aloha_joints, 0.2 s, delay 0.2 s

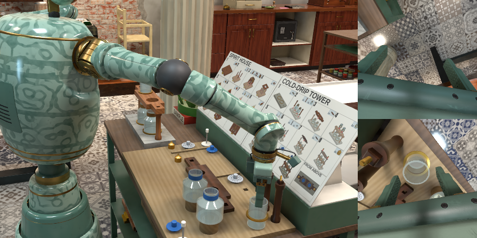R joints 51 97 -84 63 135 -69 -144, 229 -739 883, 0 1 -100, -85 -52 -1, 70. L joints 81 82 -63 120 138 -126 107, 375 397 1064, 0 0 -100, -43 90 0, 110. Torso joints 342. Base. Camera -686 -1237 1520, 69 62 -37, 67 -74 2
[1.419, 1.428, -1.106, 2.088, 2.411, -2.196, 1.872, 1.00, 0.886, 1.698, -1.465, 1.102, 2.360, -1.200, -2.517, 0.63, 0.342, 0.000, 0.000, 0.000]

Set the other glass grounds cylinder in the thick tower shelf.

[1.419, 1.429, -1.106, 2.088, 2.411, -2.196, 1.871, 1.00, 0.858, 1.629, -1.510, 1.032, 2.388, -1.129, -2.577, 0.63, 0.342, 0.000, 0.000, 0.000]
